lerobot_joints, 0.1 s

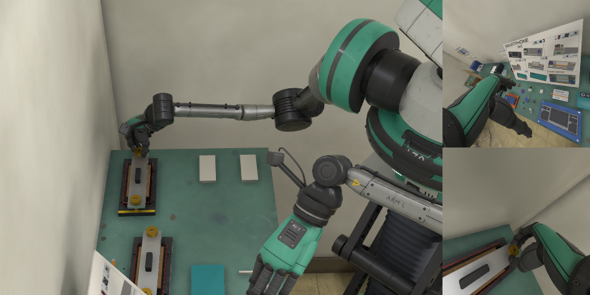R joints -11 30 42 96 0 -86 63, 258 -679 56, 2 0 -100, -14 -99 0, 21, tips 14 29 124, 24 65 125, 7 65 124, -10 40 58, -21 41 53. L joints 103 21 -90 101 64 -86 82, 490 -36 314, 0 0 -100, -100 0 0, 96, tips 15 12 123, 21 -106 124, 4 -106 125, -13 -107 122, -28 -104 102. Torso joints 319. Base. Camera 1017 326 1183, -54 -51 -67, -68 73 1
{"right_j1.pos": -10.6, "right_j2.pos": 30.1, "right_j3.pos": 42.0, "right_j4.pos": 95.5, "right_j5.pos": -0.1, "right_j6.pos": -85.8, "right_j7.pos": 63.2, "right_grip.pos": 22, "right_thumb_x.pos": 14.3, "right_thumb_y.pos": 29.1, "right_thumb_z.pos": 124.0, "right_index_x.pos": 23.7, "right_index_y.pos": 65.3, "right_index_z.pos": 125.1, "right_middle_x.pos": 6.5, "right_middle_y.pos": 64.7, "right_middle_z.pos": 124.4, "right_ring_x.pos": -9.7, "right_ring_y.pos": 40.2, "right_ring_z.pos": 57.9, "right_little_x.pos": -21.4, "right_little_y.pos": 41.0, "right_little_z.pos": 52.7, "left_j1.pos": 103.4, "left_j2.pos": 20.8, "left_j3.pos": -89.6, "left_j4.pos": 101.5, "left_j5.pos": 63.6, "left_j6.pos": -86.2, "left_j7.pos": 81.5, "left_grip.pos": 100, "left_thumb_x.pos": 15.0, "left_thumb_y.pos": 12.0, "left_thumb_z.pos": 123.1, "left_index_x.pos": 21.1, "left_index_y.pos": -105.6, "left_index_z.pos": 124.2, "left_middle_x.pos": 4.0, "left_middle_y.pos": -106.2, "left_middle_z.pos": 125.3, "left_ring_x.pos": -12.6, "left_ring_y.pos": -106.9, "left_ring_z.pos": 121.5, "left_little_x.pos": -28.1, "left_little_y.pos": -104.4, "left_little_z.pos": 102.2, "t1.pos": 319.4, "forward.pos": 0.0, "left.pos": 0.0, "turn_left.pos": 0.0}

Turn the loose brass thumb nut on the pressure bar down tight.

{"right_j1.pos": -0.3, "right_j2.pos": 30.7, "right_j3.pos": 38.5, "right_j4.pos": 88.2, "right_j5.pos": -10.3, "right_j6.pos": -97.6, "right_j7.pos": 77.6, "right_grip.pos": 23, "right_thumb_x.pos": 15.6, "right_thumb_y.pos": 30.0, "right_thumb_z.pos": 123.9, "right_index_x.pos": 23.7, "right_index_y.pos": 68.3, "right_index_z.pos": 125.1, "right_middle_x.pos": 6.5, "right_middle_y.pos": 65.9, "right_middle_z.pos": 124.3, "right_ring_x.pos": -9.5, "right_ring_y.pos": 39.5, "right_ring_z.pos": 59.9, "right_little_x.pos": -21.4, "right_little_y.pos": 39.9, "right_little_z.pos": 53.8, "left_j1.pos": 103.4, "left_j2.pos": 20.8, "left_j3.pos": -89.6, "left_j4.pos": 101.6, "left_j5.pos": 63.6, "left_j6.pos": -86.2, "left_j7.pos": 81.6, "left_grip.pos": 100, "left_thumb_x.pos": 15.0, "left_thumb_y.pos": 12.0, "left_thumb_z.pos": 123.1, "left_index_x.pos": 21.1, "left_index_y.pos": -105.6, "left_index_z.pos": 124.2, "left_middle_x.pos": 4.0, "left_middle_y.pos": -106.2, "left_middle_z.pos": 125.3, "left_ring_x.pos": -12.6, "left_ring_y.pos": -106.9, "left_ring_z.pos": 121.5, "left_little_x.pos": -28.1, "left_little_y.pos": -104.4, "left_little_z.pos": 102.2, "t1.pos": 319.5, "forward.pos": 0.0, "left.pos": 0.0, "turn_left.pos": 0.0}
